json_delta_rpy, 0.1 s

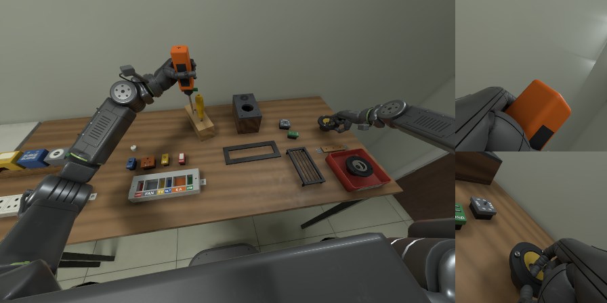R 530 -540 56, 12 8 -99, 98 17 13, 6, tips 16 26 90, 15 53 93, 6 37 53, -8 34 48, -18 34 43. L 594 12 319, -20 -98 6, -96 18 -21, 26, tips 20 -3 104, 17 -44 99, 4 -38 92, -9 -37 91, -24 -43 90. Base. Camera 128 -14 523, 59 -9 -80, -15 -99 0

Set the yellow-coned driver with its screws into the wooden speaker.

{"right": {"position": {"x": 5.8, "y": 18.9, "z": 10.7}, "rotation": {"roll": -0.1, "pitch": -0.1, "yaw": -0.5}, "grip": 0.00}, "left": {"grip": 0.13}}
